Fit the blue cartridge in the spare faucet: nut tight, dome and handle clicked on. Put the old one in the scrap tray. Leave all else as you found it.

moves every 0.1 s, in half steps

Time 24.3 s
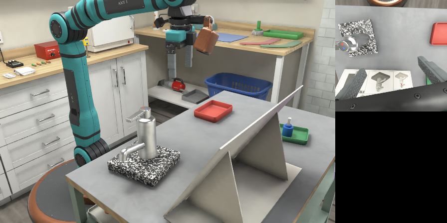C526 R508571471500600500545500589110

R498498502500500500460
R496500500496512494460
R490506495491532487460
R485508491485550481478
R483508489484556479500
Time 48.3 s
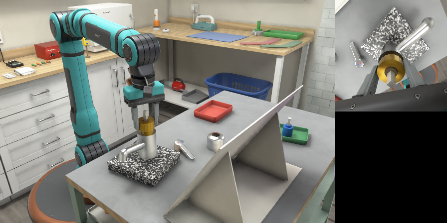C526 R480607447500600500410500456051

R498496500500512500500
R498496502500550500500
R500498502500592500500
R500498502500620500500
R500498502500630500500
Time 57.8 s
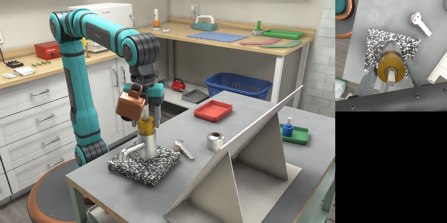C526 R480606447500600500598500479061

R498496502500630500500
R500498502500630500500
R500498502500630500500
R500498502500630500500
R498498502500630500500
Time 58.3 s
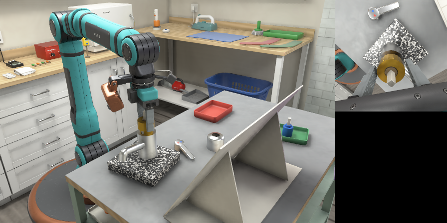C526 R480606447501600500532499405061

R498498502502630500500
R498498502502630500500
R500498502502622500500
R500498502500584500500
hold
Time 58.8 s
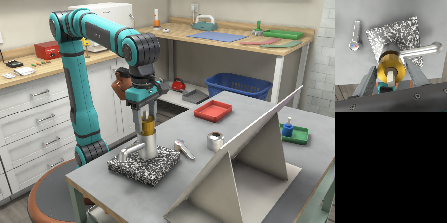C526 R480606447500600500441500419061

R498498502
R498498502500500500500
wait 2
R500498502500498500460
R500498502500488500460
R500498502500450500460
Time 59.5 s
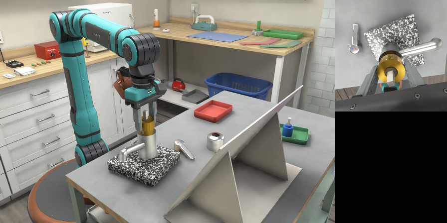C526 R480606447500600500439500420051

R498498500500408500490
R498498500500380500490
R498498500500372500490
R498496502500370500500
R498496502500370500500
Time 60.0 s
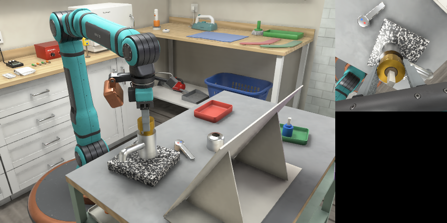C526 R480606447500600500521500402051

R498496502500370500500
R498496502500370500500
R498496502500370500500
R498496502500368500500
R498496502500368500500
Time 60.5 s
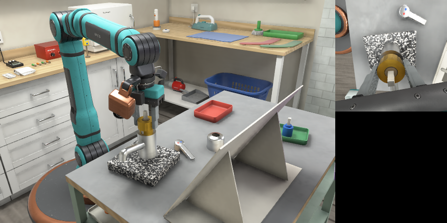C526 R480606447500600500595500469051

R498496502500370500500
R498496502500370500500
R498496502500370500500
R498496502500370500500
R498496502500370500500
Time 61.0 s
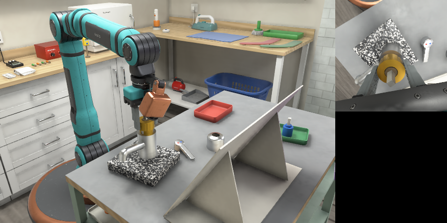C526 R481606447500600500575500566051

R498496502500370500500
R498496502500370500500
R498496502500370500500
R498496502500370500500
R498496502500370500500
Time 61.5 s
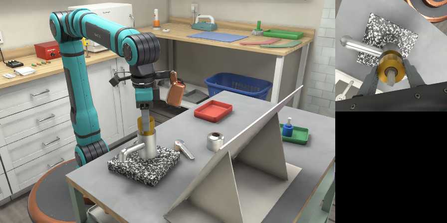C526 R481606447500600500481500598051

R498496502500370500500
R498496500500370500500
R498496500500370500500
R498494500500370500500
R498494500500370500500
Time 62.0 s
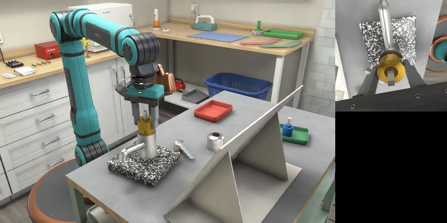C526 R480606447500600500406500533051

R498494500500370500500
R498494500500376500500
R498494500500416500500
R498494500500460500500
hold
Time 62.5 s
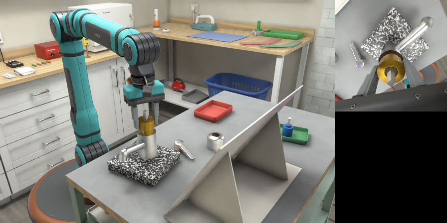C526 R480606447500600500410500457051

hold
hold
R498498502500500500500
hold
hold
hold
R498498502500500500500
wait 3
R498496502500502500510
R498496500498512500500
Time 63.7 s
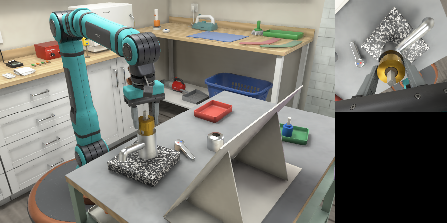C526 R480606447500600500410500456052

R498496500498550500500
R500496502500592500500
R500498502500622500500
R500498502500630500500
R498498502500630500500
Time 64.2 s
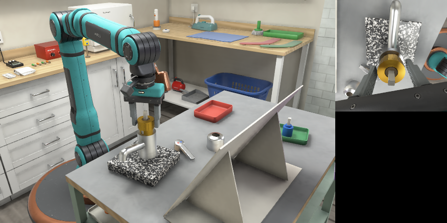C526 R480606447499600500406499533061

R498498502500630498500
R498498502500630498500
R498498502498630500500
R498498502500630500500
R500498502500630500500
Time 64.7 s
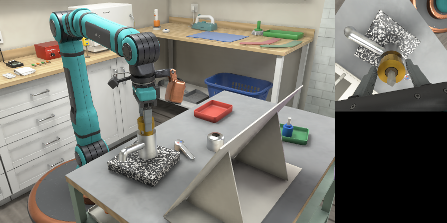C526 R480606447500600500470500595061

R500498502500630500500
R500498502498630500500
R498498502498630500500
R498496502498630500500
R498498502500630500500
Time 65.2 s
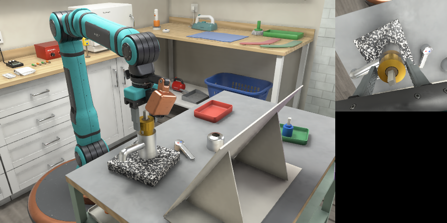C526 R480606447500600500567500574061

R500498502500630500500
R500498502500630500500
R500498502500630500500
R498498502500630500500
R498498502500630500500
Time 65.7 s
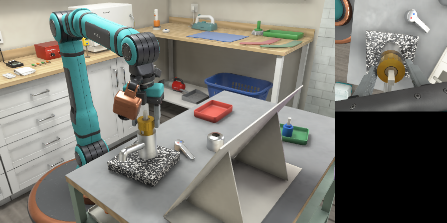C526 R480606447501600500595499469061

R498498502500630502500
R500498502500630502500
R500498502500630500500
R500498502500630500500
R498498502500630500500
